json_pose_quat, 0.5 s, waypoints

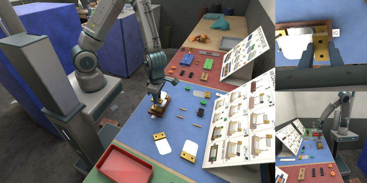R 103 -373 102, 4 -5 -100, -100 6 -4, 28. Base. Camera -372 -514 588, 67 35 -66, 42 -90 -5
{"arm": {"position": [0.103, -0.373, 0.102], "rotation": [0.003, 0.686, -0.727, 0.033], "gripper": 0.028}, "base": [0.000, 0.000, 0.000]}

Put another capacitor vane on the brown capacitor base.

{"arm": {"position": [0.102, -0.372, 0.089], "rotation": [0.003, 0.686, -0.727, 0.032], "gripper": 0.015}}
